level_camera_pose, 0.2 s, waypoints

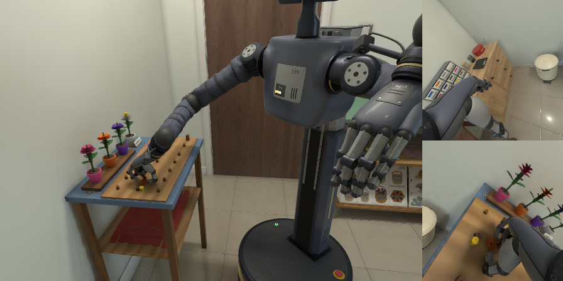R -287 572 865, -2 100 0, -96 -2 29, 27, tips 17 18 106, 17 76 107, 6 44 74, -10 40 66, -21 39 60. L 224 228 357, 0 100 0, 85 0 53, 96, tips 15 12 123, 21 -106 124, 4 -106 125, -13 -107 122, -28 -104 102. Base. Camera 588, -2 43 90, 100 5 0
R428643466498600500404498529027t500500500i500500500m500500500r500500500l500500500 L556557339500600500585500553096t500500500i500500500m500500500r500500500l500500500 B500500500

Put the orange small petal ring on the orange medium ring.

R428643466498600500404498529014t500508500i501492500m500500499
